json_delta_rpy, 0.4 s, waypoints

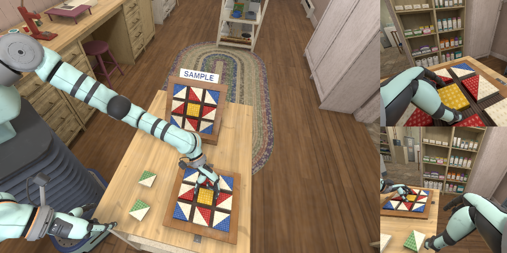R 512 144 185, -9 58 -81, 99 17 1, 45, tips 13 0 105, 13 79 105, 6 36 62. L 645 424 27, 32 -52 -79, -85 -52 0, 41, tips 13 -1 105, 13 -71 106, 6 -36 58. Base. Camera 752 195 705, -42 48 -77, 73 69 3

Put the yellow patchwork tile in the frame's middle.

{"right": {"position": {"x": 0.6, "y": 0.3, "z": -0.4}, "thumb": {"thumb_x": 0.3, "thumb_y": 0.8, "thumb_z": 0.0}, "index": {"index_x": 0.1, "index_y": 0.4, "index_z": 0.0}, "middle": {"middle_x": 0.0, "middle_y": 0.0, "middle_z": 0.1}}, "left": {"position": {"x": -11.8, "y": 3.9, "z": 42.4}, "grip": 0.56, "thumb": {"thumb_x": 0.2, "thumb_y": -0.1, "thumb_z": -0.1}, "index": {"index_x": -1.1, "index_y": -10.1, "index_z": -0.9}, "middle": {"middle_x": 0.0, "middle_y": 0.0, "middle_z": 3.4}}, "base": {"forward": 0.1, "left": 0.2, "turn_left": 0.0}}
